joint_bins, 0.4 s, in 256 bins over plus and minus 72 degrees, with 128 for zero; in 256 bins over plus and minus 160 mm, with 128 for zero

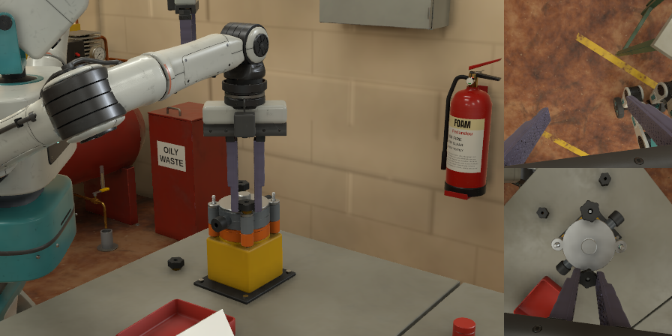R joints 120 35 -102 88 -66 96 -37, 481 -182 163, 0 0 -100, 100 -2 0, 26. L joints 3 136 10 86 136 -102 5, 351 445 296, 0 0 -100, 0 -100 0, 128. Torso joints 228. Camera 484 -1299 572, 1 95 -30, 100 -1 -2

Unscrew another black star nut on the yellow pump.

121 129 137 128 123 133 45 1 128 128 128 128 128 128 128 255 128
